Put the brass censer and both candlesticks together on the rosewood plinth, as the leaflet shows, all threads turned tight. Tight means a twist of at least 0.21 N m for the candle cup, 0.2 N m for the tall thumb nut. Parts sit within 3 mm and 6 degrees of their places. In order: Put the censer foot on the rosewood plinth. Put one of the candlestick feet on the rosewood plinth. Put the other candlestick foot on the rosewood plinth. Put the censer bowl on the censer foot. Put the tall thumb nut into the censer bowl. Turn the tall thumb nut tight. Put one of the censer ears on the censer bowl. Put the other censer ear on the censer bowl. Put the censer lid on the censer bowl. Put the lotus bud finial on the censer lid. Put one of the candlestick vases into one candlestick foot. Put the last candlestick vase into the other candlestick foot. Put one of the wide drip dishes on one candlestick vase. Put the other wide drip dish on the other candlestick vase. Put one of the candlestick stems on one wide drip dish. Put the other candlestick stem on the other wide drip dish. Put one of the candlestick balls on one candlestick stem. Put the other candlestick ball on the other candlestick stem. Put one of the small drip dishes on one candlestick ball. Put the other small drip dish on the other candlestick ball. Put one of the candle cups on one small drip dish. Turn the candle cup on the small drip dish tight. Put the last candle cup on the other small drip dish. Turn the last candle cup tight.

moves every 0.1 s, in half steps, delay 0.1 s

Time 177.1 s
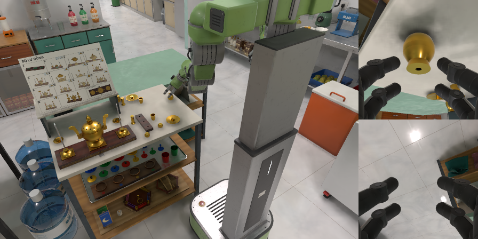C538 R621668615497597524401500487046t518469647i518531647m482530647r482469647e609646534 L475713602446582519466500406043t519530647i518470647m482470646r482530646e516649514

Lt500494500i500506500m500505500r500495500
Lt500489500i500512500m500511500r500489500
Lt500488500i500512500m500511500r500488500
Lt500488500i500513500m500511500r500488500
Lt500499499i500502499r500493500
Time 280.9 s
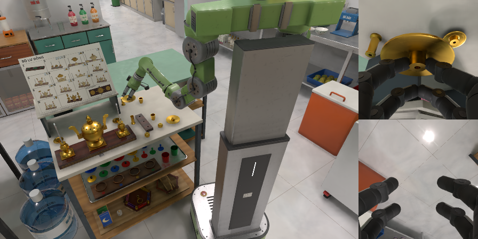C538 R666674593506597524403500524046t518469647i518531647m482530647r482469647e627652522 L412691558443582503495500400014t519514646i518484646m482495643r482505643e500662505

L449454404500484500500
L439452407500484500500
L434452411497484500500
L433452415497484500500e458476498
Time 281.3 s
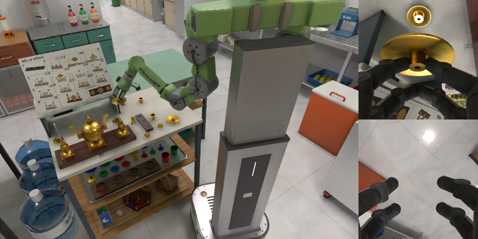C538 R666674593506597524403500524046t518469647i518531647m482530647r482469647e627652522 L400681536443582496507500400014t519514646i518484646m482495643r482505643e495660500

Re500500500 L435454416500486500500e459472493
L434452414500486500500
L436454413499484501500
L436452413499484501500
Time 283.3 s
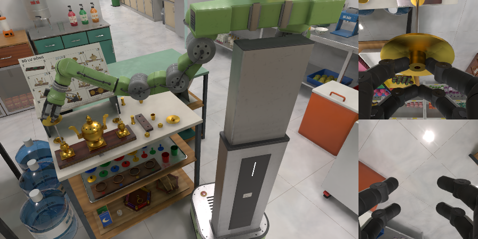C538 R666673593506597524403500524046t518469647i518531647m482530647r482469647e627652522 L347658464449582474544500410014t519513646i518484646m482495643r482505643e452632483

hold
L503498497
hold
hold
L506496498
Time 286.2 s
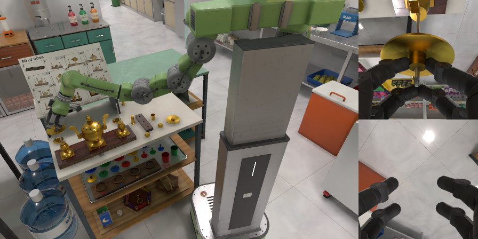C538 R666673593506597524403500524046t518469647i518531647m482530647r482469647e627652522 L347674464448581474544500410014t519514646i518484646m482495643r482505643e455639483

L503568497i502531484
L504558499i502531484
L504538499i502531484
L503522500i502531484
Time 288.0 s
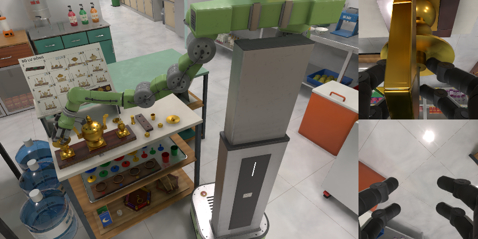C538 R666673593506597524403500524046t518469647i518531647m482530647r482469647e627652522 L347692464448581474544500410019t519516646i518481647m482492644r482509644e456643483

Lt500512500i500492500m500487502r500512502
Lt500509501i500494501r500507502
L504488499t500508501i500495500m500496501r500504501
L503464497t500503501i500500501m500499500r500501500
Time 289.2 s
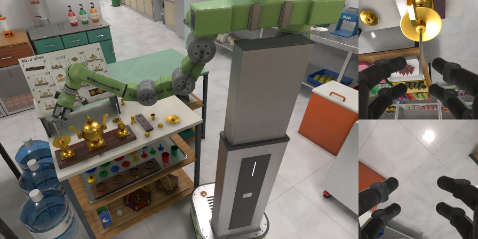C538 R666673593506597524403500524046t518469647i518531647m482530647r482469647e627652522 L357663470447583483529500404031t518524646i518477647m482477646r482523646e461641483

L585460553501534489500
L579470556501536489500
L572480557501536489500
L567490561501536489500
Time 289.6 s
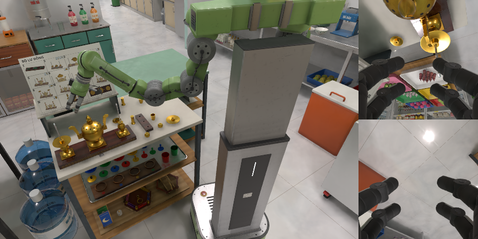C538 R666673593506597524403500524046t518469647i518531647m482530647r482469647e627652522 L373654482450587497505499400033t518524646i518476647m482476647r482524647e469642484

L564496563499534487500
L560502564499534487500
L560506570498536489500
L562508579499534490500
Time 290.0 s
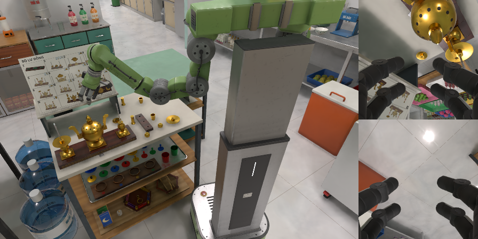C538 R666674593506597524403500524046t518469647i518531647m482530647r482469647e627652522 L386653495457590508481500402033t518524646i518475647m482476647r482524647e475642487

L565508584498532491500
L564508587498532491500
L564510590496534490500
L563510589496534490500
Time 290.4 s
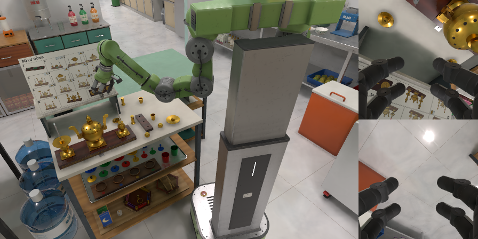C538 R666674593506597524403500524046t518469647i518531647m482530647r482469647e627652522 L399655513466593515458499409033t518524646i518475647m482476647r482524647e481642492

L562512587496532493500
L559510584496530493500
L554508575496530493500
L543504558496530493500
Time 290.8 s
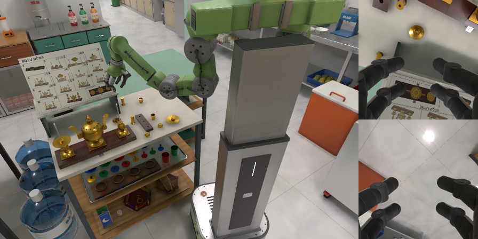C538 R666674593506597524403500524046t518469647i518531647m482530647r482469647e627652522 L411657532475595519439499421033t518524646i518475647m482476647r482524647e486641498

L534504544496532493500
L526502533495532494500
L520500520496526496500
L509498508
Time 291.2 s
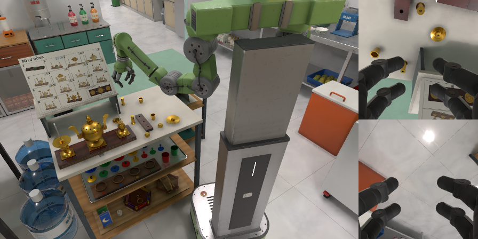C538 R666674593506597524403500524046t518469647i518531647m482530647r482469647e627652522 L419658543484597520423500437033t518524646i518475647m482476647r482524647e487638501

L503498500
L501500499500500500500
hold
B500500503
L500498497 B498502511
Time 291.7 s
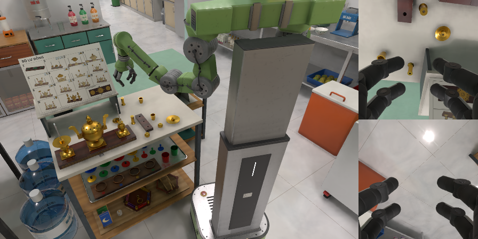C538 R666674593506597524403500524046t518469647i518531647m482530647r482469647e627652522 L420658544486597520419500441033t518524646i518475647m482476647r482524647e487637501

B496503524
B494505537
B492506549
B490508560
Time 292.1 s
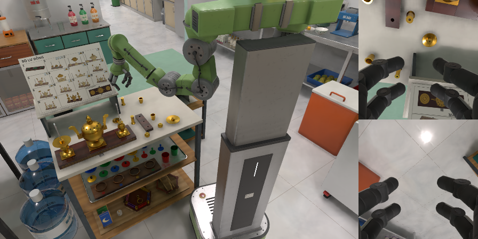C538 R653674600503597524401500514046t518469647i518531647m482530647r482469647e621652525 L413658527484597518425500434033t518524646i518475647m482476647r482524647e484637491

B489509568
B488510575
B487510578
B487510581
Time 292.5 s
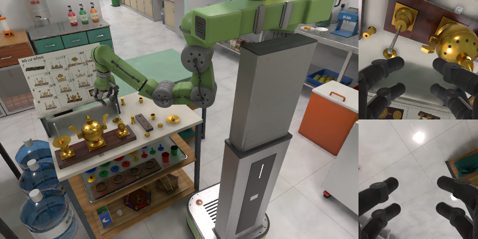C538 R622674608499597524400500493046t518469647i518531647m482530647r482469647e606652528 L402658487481597514441500420033t518524646i518475647m482476647r482524647e480637467

B487510581
B487510578
B488510573
B489509566
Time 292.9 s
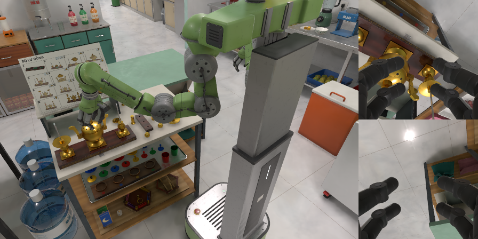C538 R592674610494597523404500474046t518469647i518531647m482530647r482469647e594652529 L401658448478597510458500409033t518524646i518475647m482476647r482524647e480637446

B491507558
B492506548
B494504535
B496503522
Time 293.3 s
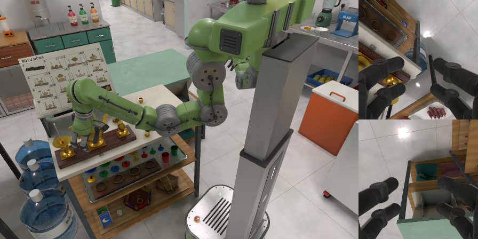C538 R568673607490597522409500459046t518469647i518531647m482530647r482469647e583652528 L405658417477597507473500404033t518524646i518475647m482476647r482524647e484637427

B499501510
hold
hold
hold
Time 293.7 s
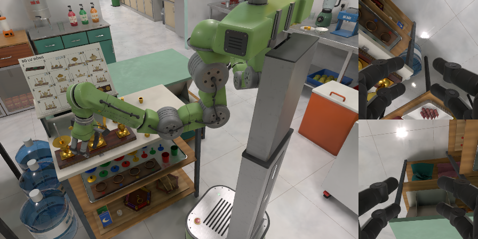C538 R565674607490597522410500456046t518469647i518531647m482530647r482469647e580652527 L406658412477597506475500403033t518524646i518475647m482476647r482524647e486637422

hold
hold
R480504486501500501500t500503500i500497500m500497500r500503500 L514510509
R455512476504498502500t500505500i500495500m500495500r500505500 L524524524e532512515
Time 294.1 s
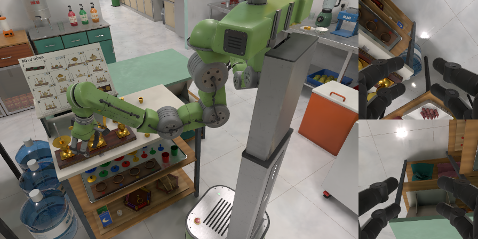C538 R564674607489597522410500456045t518469647i518531647m482530647r482469647e580652527 L406658413476597506475500403033t518524646i518475647m482476647r482524647e486637422

R431520468507498502500t500505500m500495500e494514484 L533536537e543522518
R417524458508498503500t500501500i500499500m500499500r500501500 L539538543
R411526451508498506500t500508498i500489497m500489497r500511497 L537536542
R410528444508498506500t500502500i500498500m500498500r500502500 L533532535
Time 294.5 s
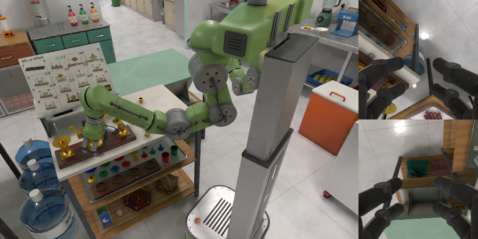C538 R549678599488596526411501455036t518474646i518526646m482526646r482473646e578656521 L413666421476597506475500403033t518524646i518475647m482476647r482524647e493642426

R414528440508496506500t500505499i500492498m500492498r500508498 L525526526
R416528436510496505500t500497501i500503501m500504501r500497501 L520520520
R422528430511496506500i500503501 L513510512
R425528425509498508500 L507504505
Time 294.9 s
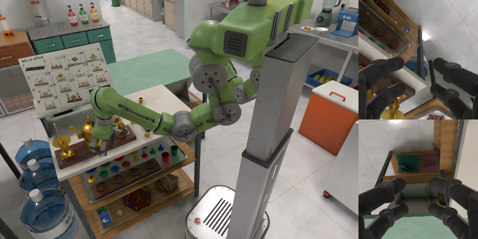C538 R531684587484593532412501453028t518477646i518521645m482521645r482478645e579662512 L418671426476597506475500403033t518524646i518475647m482476647r482524647e499646428

R430526421508498506500m500502501
R431528420507496505500
R432528418507496505500
R437528417507498507500 L501498499
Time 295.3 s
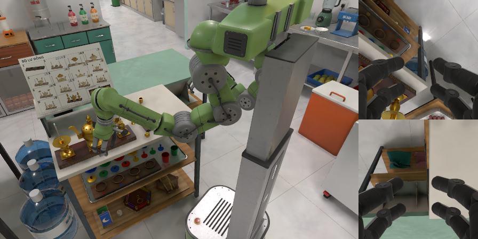C538 R517690570480590538412501452033t518475647i518524646m482525647r482476646e584666505 L418671426477597506475500403033t518524646i518475647m482476647r482524647e500647428

R438528416507498507500
R437528414505496506500
R438526416507496505500
R438528416507498505500
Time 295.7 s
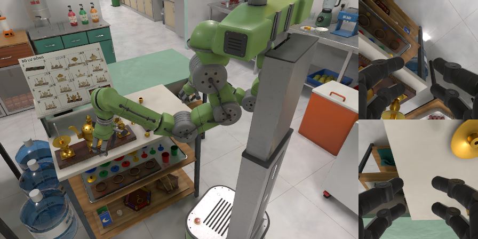C538 R504695552476587542413501450033t518475647i518524646m482525647r482476646e587668504 L418671426477597506475500403033t518524646i518475647m482476647r482524647e500647428

R435528416508498506500
R438528421508496506500
R446536449508496506500
R459542481505496506500
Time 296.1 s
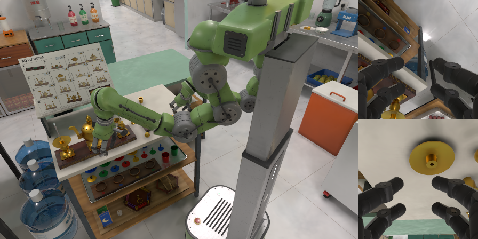C538 R491701536473584548414501449033t518475647i518524646m482525647r482476646e583670506 L418671426477597506475500403033t518524646i518475647m482476647r482524647e500647428

R473542506
R485534516500498503500
R496520514
hold
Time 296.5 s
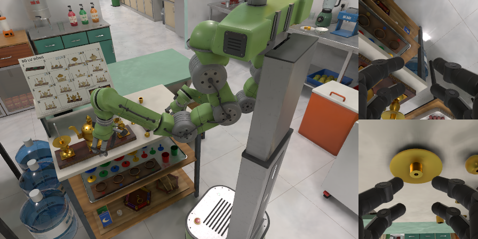C538 R485709536470582549415500448033t518475647i518524646m482525647r482476646e580671506 L418671426477597506475500403033t518524646i518475647m482476647r482524647e500647428

hold
hold
hold
hold
R501500501 L501498501
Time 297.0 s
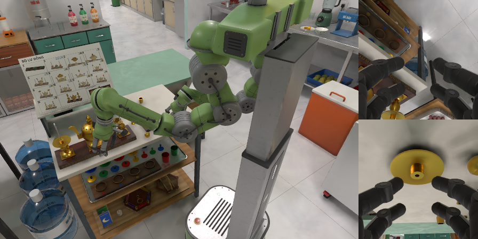C538 R485710536470582549415500448033t518475647i518524646m482525647r482476646e580671506 L418671426477597506475500403033t518524646i518475647m482476647r482524647e500647428

hold
R501500499
hold
hold
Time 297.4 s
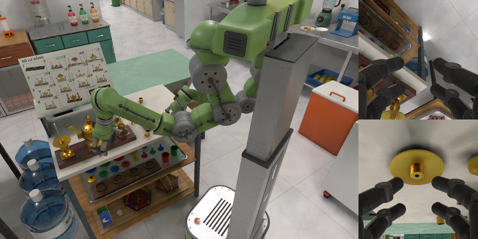C538 R485710536470582549415500448033t518475647i518524646m482525647r482476646e580671506 L417671426477597506475500403033t518524646i518475647m482476647r482524647e500647428

hold
R501510510
R496522520
R493528522500502500500
R493528519
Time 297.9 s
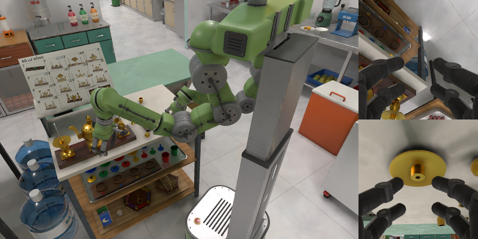C538 R484713539470582549415500448033t518475647i518524646m482525647r482476646e579671506 L417671426477597506475500403033t518524646i518475647m482476647r482524647e500647428

R495524515
R495518512
R497514508
R500510506
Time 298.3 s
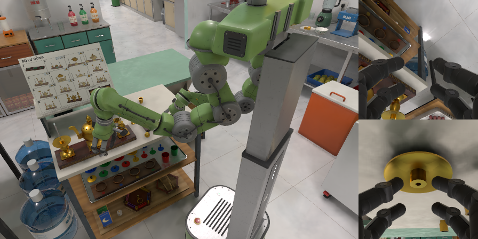C538 R482717542471582549414500449033t518475647i518524646m482525647r482476646e578672506 L417671426477597506475500403033t518524646i518475647m482476647r482524647e500647428

R500504503
hold
hold
Rt500502501i500498501m500497500r500502501
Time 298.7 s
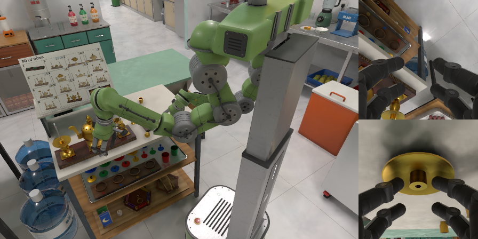C538 R482718542471582549414500448032t518476646i518524646m482525647r482476646e577672507 L418671426477597506475500403033t518524646i518475647m482476647r482524647e500647428

Rt500504500i500496500m500495500r500504500
Rt500504500i500495500m500495500
Rt500505500i500494500m500495500r500505500
Ri500495500m500495500r500505500
Rt500504500i500499500m500495500
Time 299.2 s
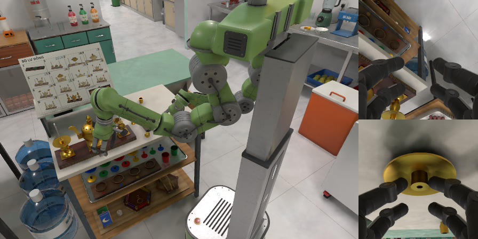C538 R482719542471582549414500448023t518481646i518520647m482520647r482480646e577672507 L417671426477597506475500403033t518524646i518475647m482476647r482524647e500647428

Rt500504500i500501499m500495500r500505500
Rt501500500m500495500r500505500
R503500500m500495500r500505500
Rr500505500
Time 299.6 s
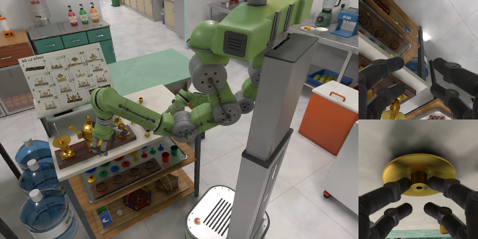C538 R482719542471582549414500448019t518485647i518520646m482514647r482485647e577672507 L417671426477597506475500403033t518524646i518475647m482476647r482524647e500647428

Rt500506498i500491497m500492496r500507497
Rt500511496i500484495m500486493r500513494
Rt500513495i500482493m500484492r500515492
Rt500509496i500487495m500492496r500508496
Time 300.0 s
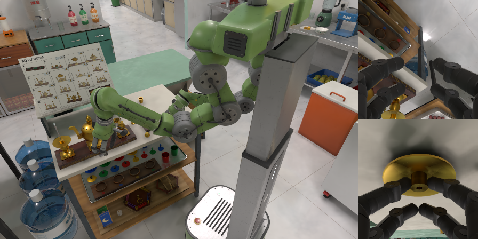C538 R482719542471582549414500448016t519486646i518518646m482506644r482493644e577672507 L417671426477597506475500403033t518524646i518475647m482476647r482524647e500647428

Rt500510497i500487496
hold
hold
R500472500500498500500
R495446497500496500500
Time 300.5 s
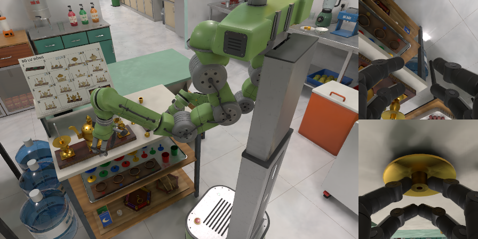C538 R482719542471582549414500448015t519487646i518518646m482505644r482493644e577672507 L417671426477597506475500403033t518524646i518475647m482476647r482524647e500647428

R472424487500490500500t500510495i500484494m500491496r500509496
R450420474500484500500t500512494i500481492m500488494r500512494
R431420465500480500500t500515493i500478490m500485492r500515492
R424428463500480500500t500517492i500475488m500482490r500518490
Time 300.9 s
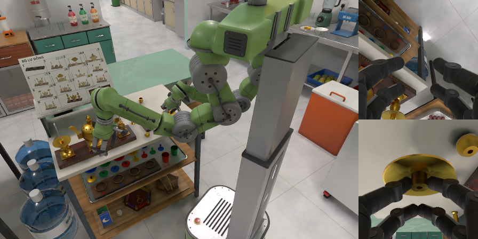C538 R475704539466582546419500441015t519487646i518518646m482505643r482493644e572670507 L418671426477597506475500403033t518524646i518475647m482476647r482524647e500647428

R420428461500478500500t500519490i500472486m500480488r500521488
R420428461500478500500t500521489i500470484m500477486r500523486
R423430462500476500500 L503498500
R423430462500476500500i500470485
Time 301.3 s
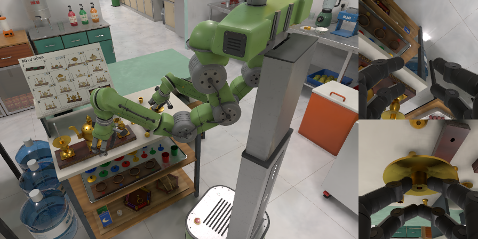C538 R458690530460582541429501430014t519488646i518517646m482504643r482494643e557666506 L417671426477597506475500403033t518524646i518475647m482476647r482524647e500647428

R423430462500476500500
R423428462499476501500
R423430462499476501500
R423430462499476501500
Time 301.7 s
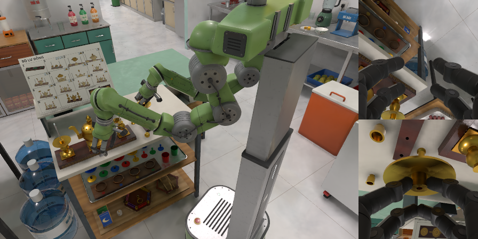C538 R441676522454582534442501418000t519493643i518510643m482504643r482494643e542658504 L417671426477597506475500403033t518524646i518475647m482476647r482524647e500647428

R423432462500476500500t500513494i500481490m500476486r500525486
R423432462500476500500
R423432462500478500500t500494504i500504505m500506503r500496503
R424436463499478501500t500493504i500505504m500505503
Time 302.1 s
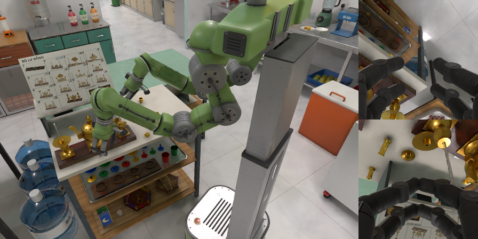C538 R424662513450583526456501410000t519496643i518507642m482504644r482494644e527646502 L417671426477597506475500403033t518524646i518475647m482476647r482524647e500647428

R434458468499482501500t500502499i500495498m500493497r500508496
R457482479499490501500t500498501i500501501m500503501r500498501
R485498492
hold
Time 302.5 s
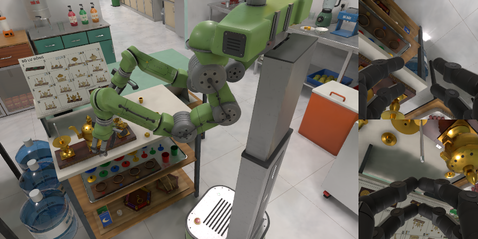C538 R412655507448583520465501406000t519492646i518508645m482507645r482492645e516635500 L417671426477597506475500403033t518524646i518475647m482476647r482524647e500647428

Rm500502501
hold
hold
R526500514499504499500
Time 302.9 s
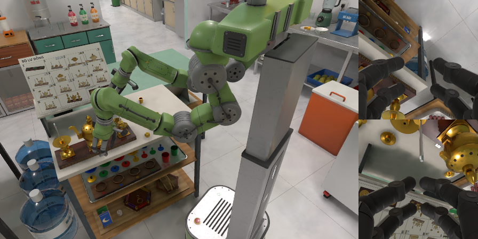C538 R412655507447583520465501406004t519490646i518510646m482510647r482490646e516635500 L417671426477597506475500403033t518524646i518475647m482476647r482524647e500647428

R551504530499506499500
R575506545499510496500
R590508556498512494500
R599508560498512494500
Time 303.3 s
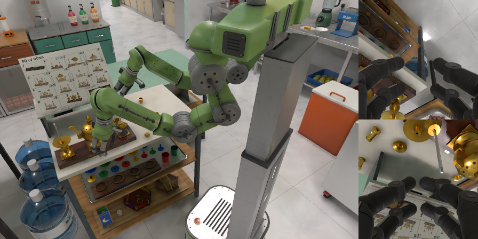C538 R423656513450584522461500408004t519490646i518510646m482510647r482490647e521640503 L417671426477597506475500403033t518524646i518475647m482476647r482524647e500647428

R600510564498514494500
R598510565498514494500
R595510565496514493500
R595510568496514493500
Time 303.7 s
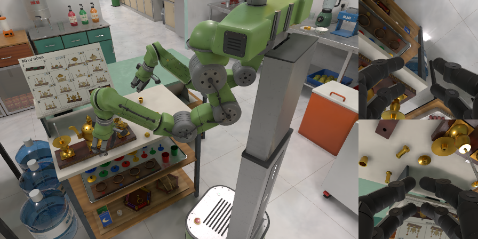C538 R442658527454586524453500412004t519490646i518510646m482510647r482490647e533648508 L417671426477597506475500403033t518524646i518475647m482476647r482524647e500647428

R595510571496516493500
R595510573496516493500
R593508575496516493500
R590508577496516493500
